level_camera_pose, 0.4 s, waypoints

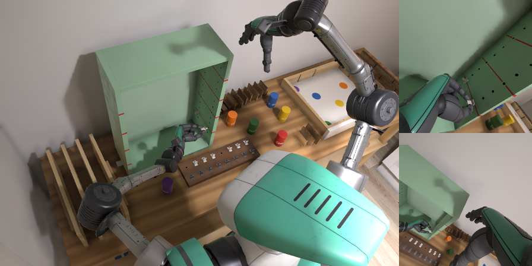R 207 568 673, 0 100 0, -46 0 89, 96, tips 15 -12 123, 21 106 124, 4 106 125, -13 107 122, -28 104 102. L 106 1012 729, 87 19 45, 46 -5 -88, 2, tips 16 -34 124, 16 -57 126, 7 -44 68, -10 -41 61, -21 -40 55. Base. Camera 1126, 8 81 57, 99 -10 0
R552642418500600500454500589096t500500500i500500500m500500500r500500500l500500500 L527753432587519545546495412002t500500500i500500500m500500500r500500500l500500500 B500500500

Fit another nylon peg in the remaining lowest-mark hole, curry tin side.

L527753432587520546548495412000t501495499i501504499m500500501
